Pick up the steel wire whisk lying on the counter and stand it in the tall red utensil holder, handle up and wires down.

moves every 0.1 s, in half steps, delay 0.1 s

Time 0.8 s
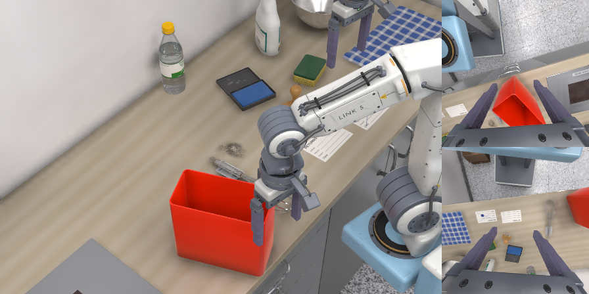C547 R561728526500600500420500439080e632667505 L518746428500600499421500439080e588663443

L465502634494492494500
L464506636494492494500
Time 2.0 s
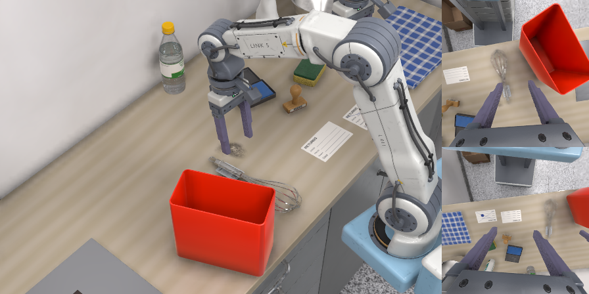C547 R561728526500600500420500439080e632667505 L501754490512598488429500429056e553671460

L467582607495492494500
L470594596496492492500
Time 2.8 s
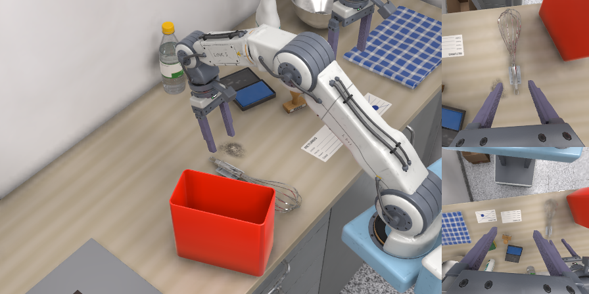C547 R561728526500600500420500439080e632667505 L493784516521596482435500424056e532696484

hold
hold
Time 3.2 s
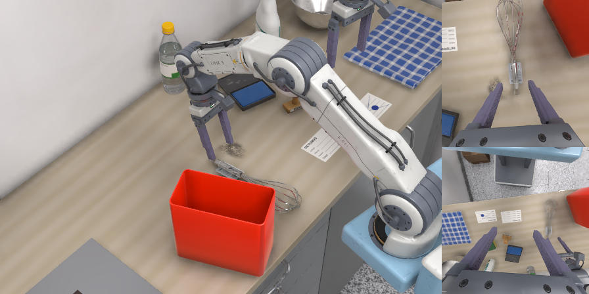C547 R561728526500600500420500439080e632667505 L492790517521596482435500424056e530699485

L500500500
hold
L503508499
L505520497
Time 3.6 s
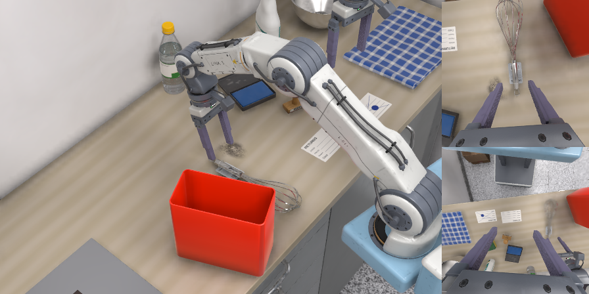C547 R561728526500600500420500439080e632667505 L492790517521596482435500424056e530699485

L509540492
L512556489
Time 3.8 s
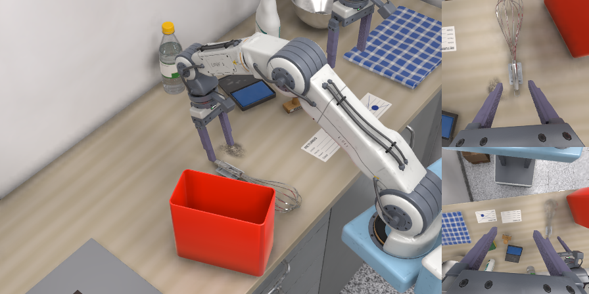C547 R561728526500600500420500439080e632667505 L492792517521596482435500424056e530700485

L512562487
L512554489500500500478
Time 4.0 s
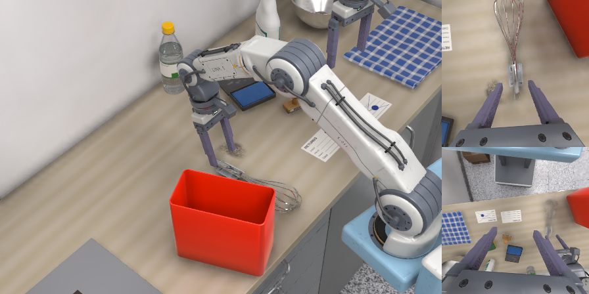C547 R561728526500600500420500439080e632667505 L493796516521596482435500424056e530700486

L509540492
L506526495
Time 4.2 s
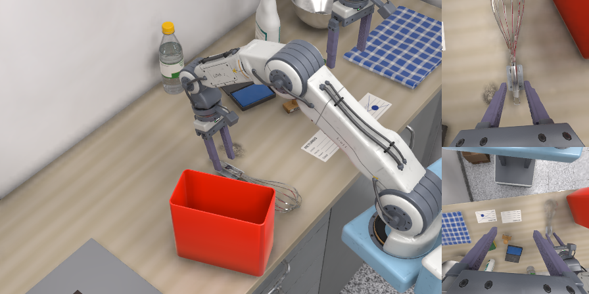C547 R561728526500600500420500439080e632667505 L494800515521596482435500424034e529701486

hold
hold
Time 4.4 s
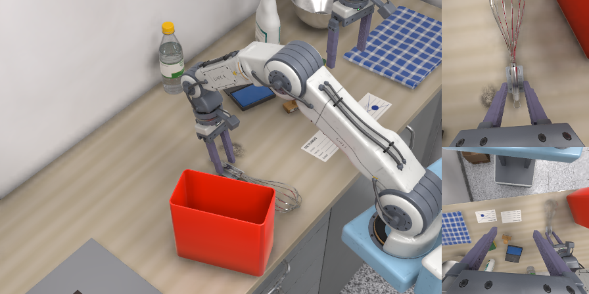C547 R561728526500600500420500439080e632667505 L495803515521596482435500424034e529702486

L500502500
L500502500500500500466
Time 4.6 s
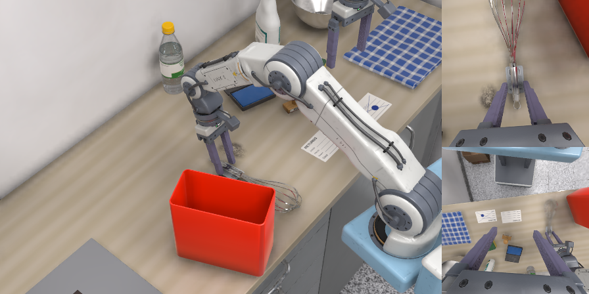C547 R561728526500600500420500439080e632667505 L495803515521596482435500424034e529702486

hold
hold
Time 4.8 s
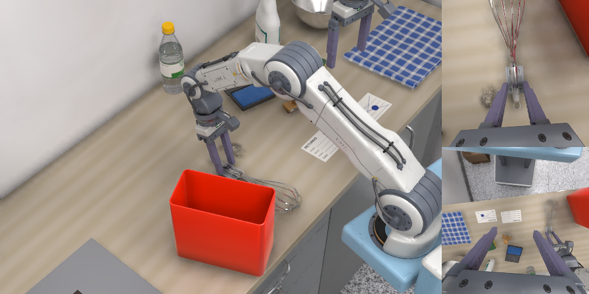C547 R561728526500600500420500439080e632667505 L495803515521596482435500424017e529702486

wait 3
L502486501
L502470501
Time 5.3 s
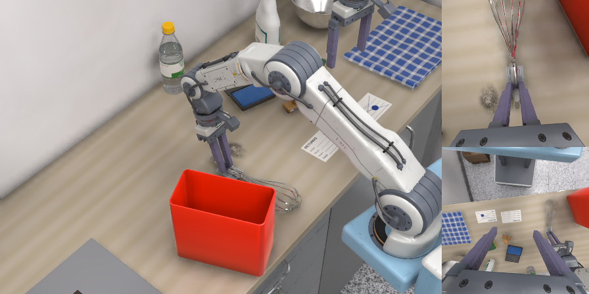C547 R561728526500600500420500439080e632667505 L495803515521596482435500424015e529702486

L499438502503502503500
L499412504506506506500
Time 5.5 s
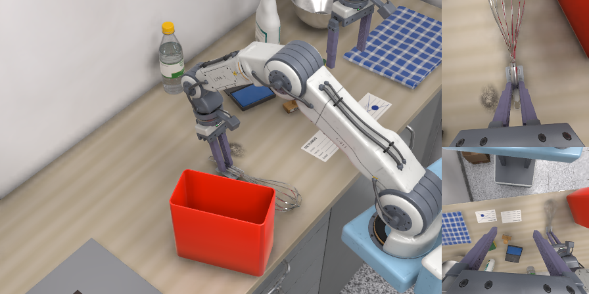C547 R561728526500600500420500439080e632667505 L495802515521596483435500424015e529701486

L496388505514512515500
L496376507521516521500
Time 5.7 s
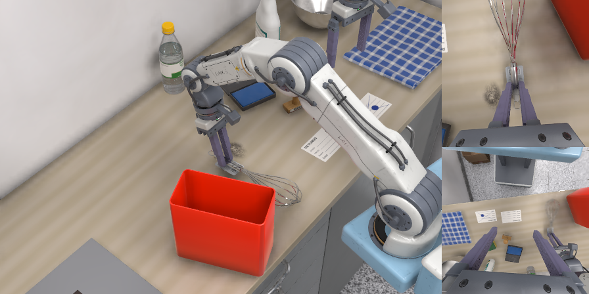C547 R561728526500600500420500439080e632667505 L495796515519597484435500424015e531698485

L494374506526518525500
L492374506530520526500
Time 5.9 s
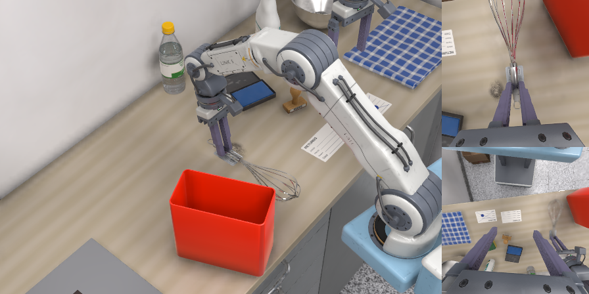C547 R561728526500600500420500439080e632667505 L494787516514598488432501427015e536691481

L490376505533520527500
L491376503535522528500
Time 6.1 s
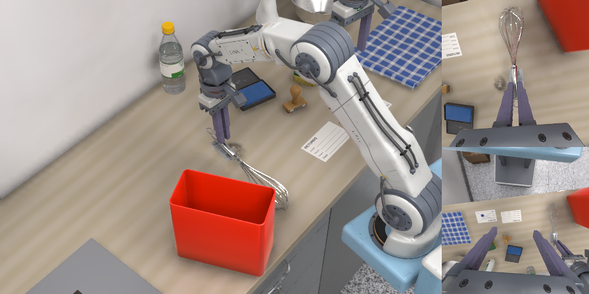C547 R561728526500600500420500439080e632667505 L494777516506600495428501431000e541684476

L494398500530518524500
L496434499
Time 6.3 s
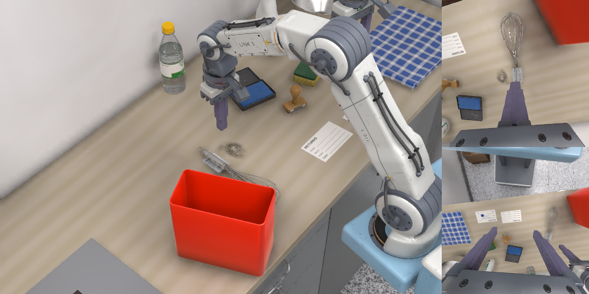C547 R561728526500600500420500439080e632667505 L493767516499600505424502435000e547677471

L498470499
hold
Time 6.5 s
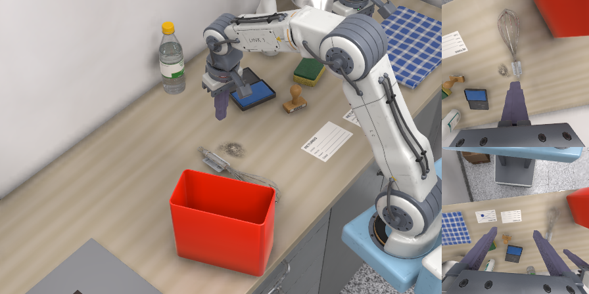C547 R561728526500600500420500439080e632667505 L492760516493599512421502439000e552673466

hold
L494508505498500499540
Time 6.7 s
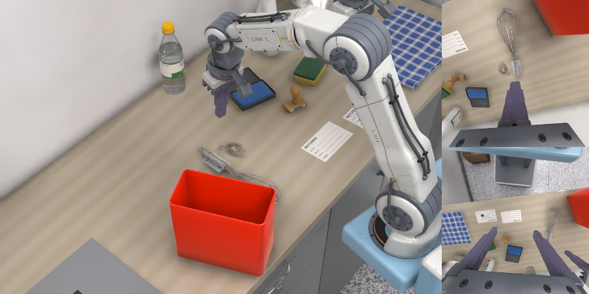C547 R561728526500600500420500439080e632667505 L492759516493599513421502439000e552673465

L488520513496498499540
L478546525491496495540
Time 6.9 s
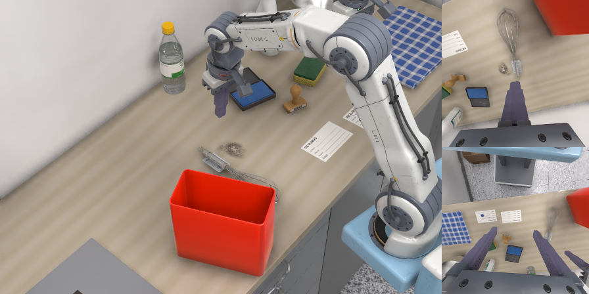C547 R561728526500600500420500439080e632667505 L492759517492599513421502439003e552673466

L470568535486494490522
L465592537481492486500
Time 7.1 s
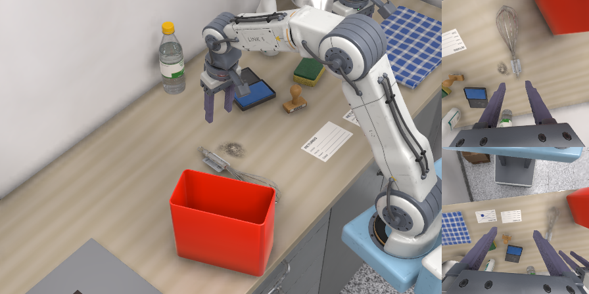C547 R561728526500600500420500439080e632667505 L491761518493599511421501439043e550675468

L466608536479490485500
L475616528479490485500
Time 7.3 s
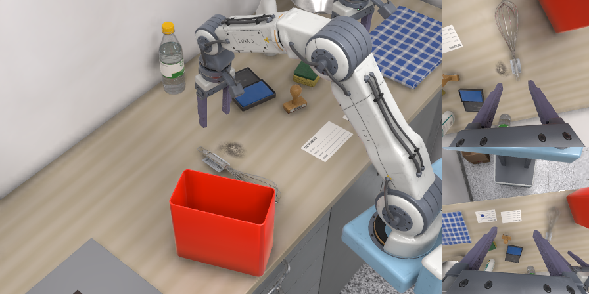C547 R561728526500600500420500439080e632667505 L488768521497600506422501437056e544680473

L484612518481490486500
L493592510485492489500
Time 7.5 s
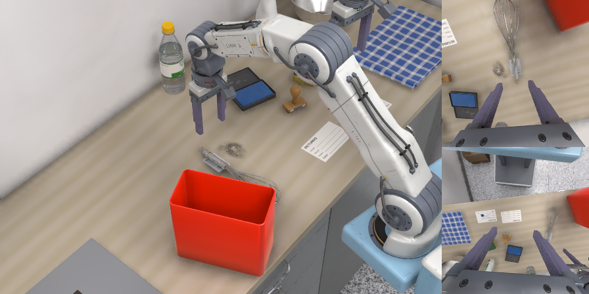C547 R561728526500600500420500439080e632667505 L486777524501600501424501435056e538688479

L497566503
L500538500
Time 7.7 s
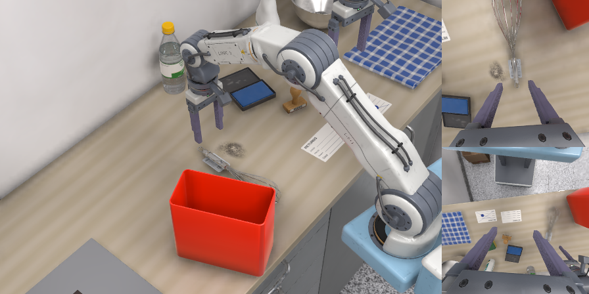C547 R561728526500600500420500439080e632667505 L485785525505600496426501433056e534694483

hold
hold
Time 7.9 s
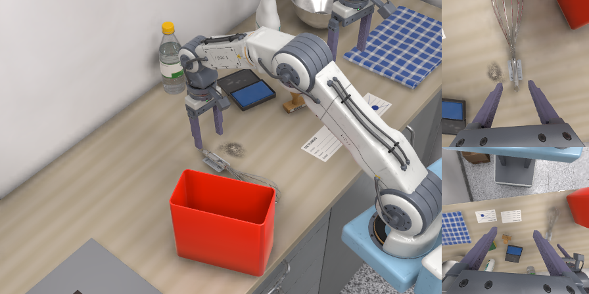C547 R561728526500600500420500439080e632667505 L485789525506600494427500432056e532697485

L500502500
hold
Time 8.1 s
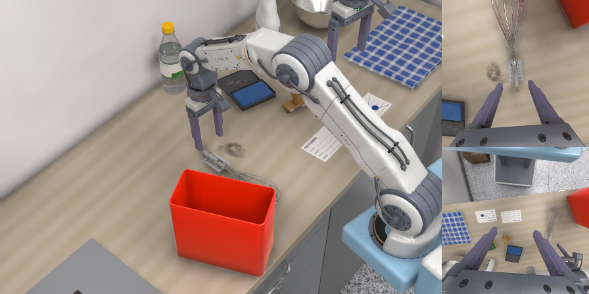C547 R561728526500600500420500439080e632667505 L485790525506600494427500432056e532697485

hold
L504510495
L507524492
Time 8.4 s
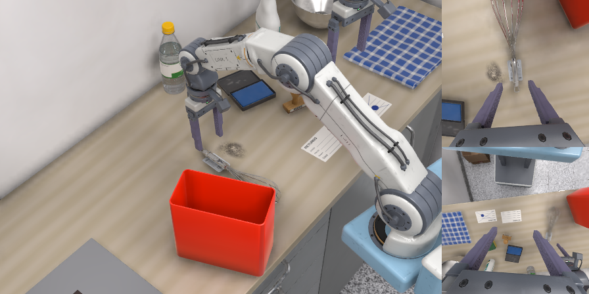C547 R561728526500600500420500439080e632667505 L485790525506600494427500432056e532697485

L510548488500498500500
L507564490
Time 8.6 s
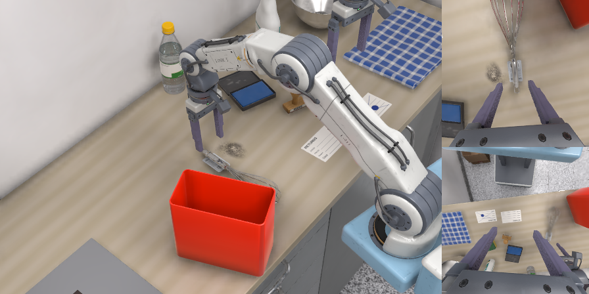C547 R561728526500600500420500439080e632667505 L485791524506600494427500432056e532697485

L507566492
L504556495500500500478
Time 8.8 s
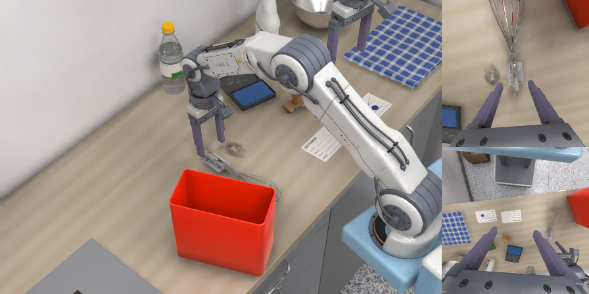C547 R561728526500600500420500439080e632667505 L486796523506600494427500432056e532698485

L503538497
L503524499
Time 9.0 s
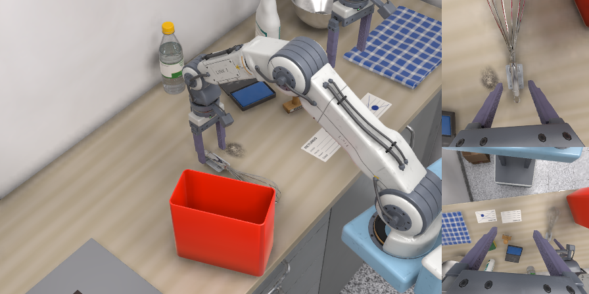C547 R561728526500600500420500439080e632667505 L486801523506600494427500431044e531700486

hold
hold
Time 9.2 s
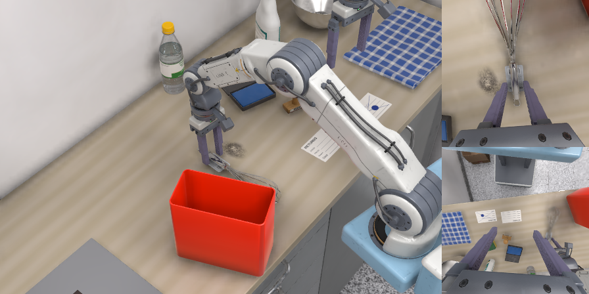C547 R561728526500600500420500439080e632667505 L486803523506600494427500432034e530701486

hold
L500500500500500500466
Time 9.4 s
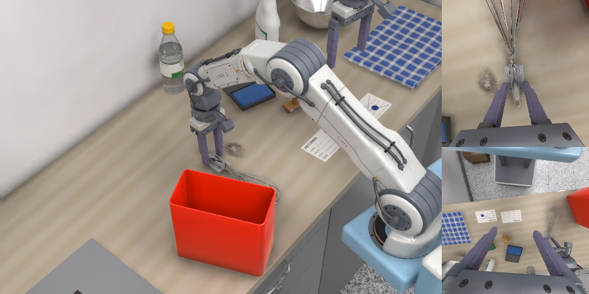C547 R561728526500600500420500439080e632667505 L486804523506600494427500432034e530701486

hold
hold
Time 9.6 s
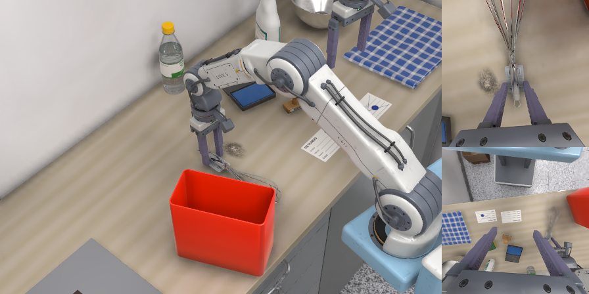C547 R561728526500600500420500439080e632667505 L486804523506600494427500432022e530701486

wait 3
L500486500
L500468500
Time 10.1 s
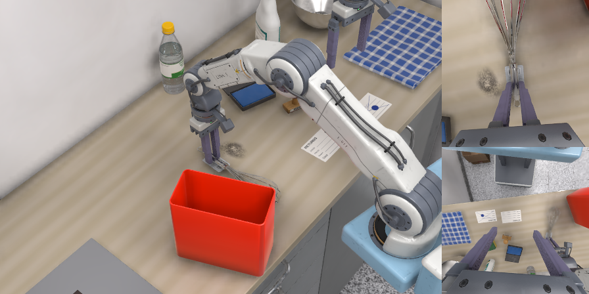C547 R561728526500600500420500439080e632667505 L486804523506600494427500432015e530701486

L500434500503502503500
L500404500508504507500
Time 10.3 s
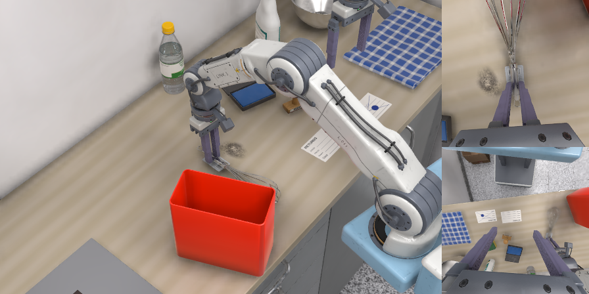C547 R561728526500600500420500439080e632667505 L486802523506600494427500432015e530700486

L497380501517508514500
L497366501525512520500
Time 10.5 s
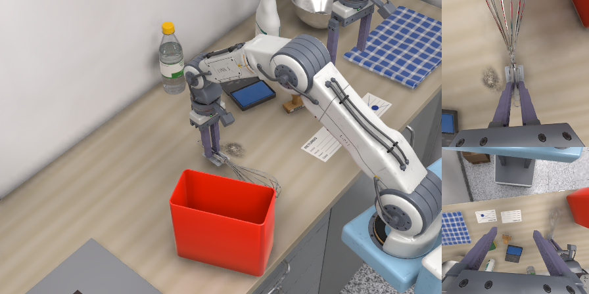C547 R561728526500600500420500439080e632667505 L486796523504600496426500432015e533696484

L496362501532516525500
L496362499536518526500
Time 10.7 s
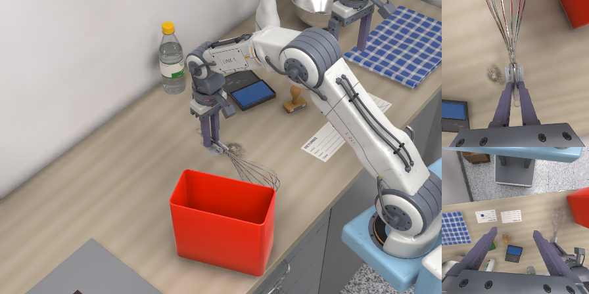C547 R561728526500600500420500439080e632667505 L486786523499600502425500434015e537689480

L497362495538518526500
L496362492540518525500
